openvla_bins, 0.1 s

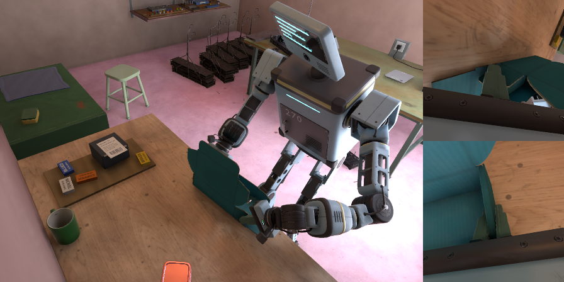R -27 134 1176, -56 83 0, -70 -48 52, 9. L 113 276 1004, -62 24 75, -41 -91 -5, 0. Base. Camera 1772, 5 -78 -63

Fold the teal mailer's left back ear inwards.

128 128 128 128 128 128 12 129 122 136 109 122 123 0 128 128 128
